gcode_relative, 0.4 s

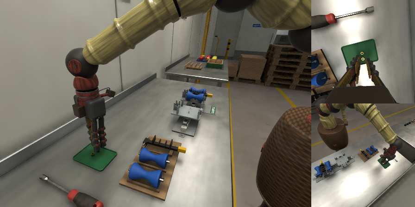R 602 563 46, 0 0 -100, 98 21 0, 20. Base. Camera 156 702 411, 65 -62 -44, -68 -74 3

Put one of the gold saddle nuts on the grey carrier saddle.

G91 G1 X-0.4 Y0.5 Z-17.4 A0.8 B0.1 C-1.8 S20.0
